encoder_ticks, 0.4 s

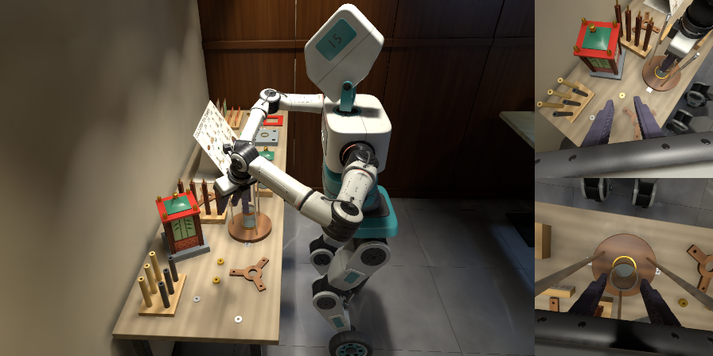R joints 97 -2 -105 77 -79 77 -102, 443 68 126, 0 0 -100, 2 100 0, 66. L joints 108 75 -86 106 -73 83 -14, 471 311 315, 30 -34 -89, -74 -68 1, 40. Torso joints 340. Base. Camera 278 1254 1060, 6 -83 -56, -100 -5 -3
3156,2030,852,2929,1148,2923,887,66,3272,2900,1069,3253,1222,2990,1893,40,340,0,0,2048

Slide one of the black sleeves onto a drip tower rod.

3249,2038,933,2914,1220,3028,868,66,3166,2897,1029,3202,1113,2791,1967,38,340,0,0,2048
